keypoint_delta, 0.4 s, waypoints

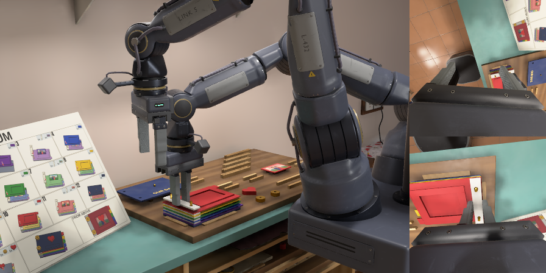R -64 446 1219, 0 100 0, -72 0 -69, 19. L -111 289 1058, 0 100 0, -40 0 92, 96. Base. Camera 519, 0 24 97, 100 2 0

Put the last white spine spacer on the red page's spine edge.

R501506500484500487512500513 L500500500 B500500500
